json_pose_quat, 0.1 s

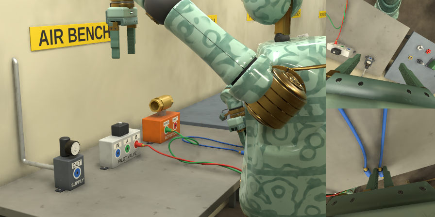R 197 -573 886, -32 12 -94, -37 -93 1, 14. L 482 -4 1303, 0 0 -100, 0 100 0, 110. Base. Camera 7 1237 1434, 27 -94 -22, -96 -28 -1
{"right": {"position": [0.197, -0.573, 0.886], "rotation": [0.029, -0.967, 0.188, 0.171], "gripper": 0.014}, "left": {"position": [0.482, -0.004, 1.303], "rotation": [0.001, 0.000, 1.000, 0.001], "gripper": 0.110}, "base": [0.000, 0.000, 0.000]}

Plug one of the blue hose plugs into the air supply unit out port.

{"right": {"position": [0.198, -0.566, 0.909], "rotation": [0.022, -0.973, 0.150, 0.172], "gripper": 0.000}, "left": {"position": [0.481, -0.004, 1.304]}}
